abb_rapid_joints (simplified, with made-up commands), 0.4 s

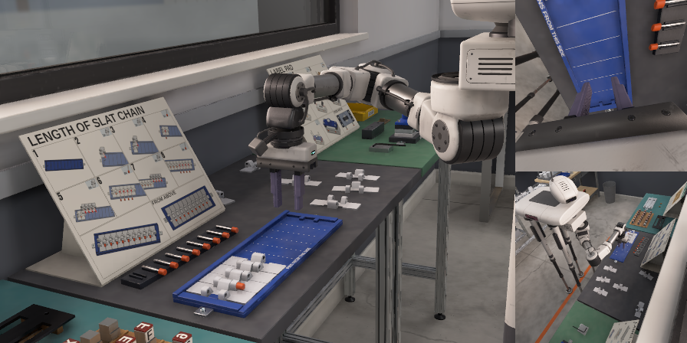R joints 48 97 -77 134 -77 95 -4, 558 113 80, 1 0 -100, 100 1 1, 35. Torso joints 616. Base. Camera 39 1139 477, 48 -83 -28, -87 -48 -5
MoveAbsJ [48.3,96.6,-76.9,133.9,-76.7,94.7,-3.7], v10, fine, tool0;
g_MoveTo 35.5;
Set_torso [615.8];
Set_base [0.0,0.0,0.0];

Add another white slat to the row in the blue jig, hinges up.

MoveAbsJ [71.2,94.2,-75.7,136.5,-77.1,96.9,-23.6], v400, fine, tool0;
Set_base [-0.2,0.1,0.0];
